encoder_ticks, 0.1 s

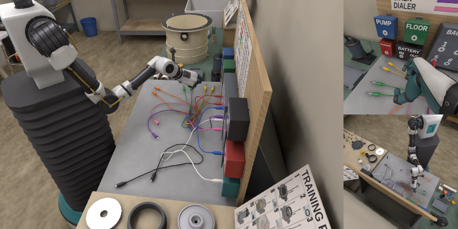R joints 18 4 95 -3 -64 57, 586 -257 897, 38 39 -84, 71 -70 0, 36, tips 15 12 112, 15 83 113, 6 44 74, -10 40 66, -22 39 59. Torso joints 379. Base. Camera -97 -1093 1583, 42 64 -64, 81 -58 -5
2250,2094,3129,2009,1315,2692,36,15,12,112,15,83,113,6,44,74,-10,40,66,-22,39,59,379,0,0,2048

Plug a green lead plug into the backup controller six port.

2292,2064,2998,2037,1410,2617,36,15,12,112,15,82,113,6,44,74,-10,40,66,-22,39,59,379,0,0,2048
